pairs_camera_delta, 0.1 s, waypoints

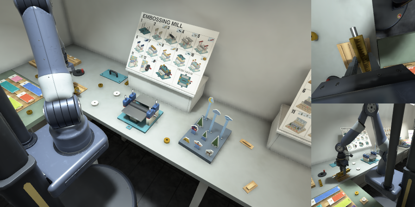R -482 -98 1065, -5 75 66, -46 57 -68, 34. Base. Camera 702, 5 -75 -66

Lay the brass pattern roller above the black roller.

position x=+18 y=-12 z=-21 rotation rx=+0.4 ry=-5.6 rz=-5.0 grip=-10 | base forward=+0 left=+0 turn_left=+0.0
